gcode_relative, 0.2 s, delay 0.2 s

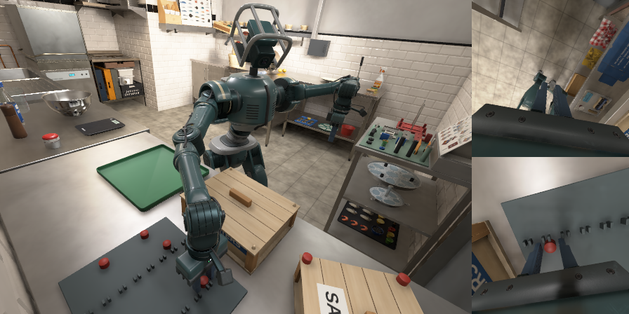R 568 -530 22, 1 0 -100, 25 -97 0, 32. L 380 202 166, 0 0 -100, 43 -90 0, 14. Base. Camera 827 -663 543, -69 52 -51, 57 82 8

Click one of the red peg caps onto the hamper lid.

T1 G91 G1 X0.0 Y0.0 Z0.0 A0.0 B0.0 C0.0 S0.3
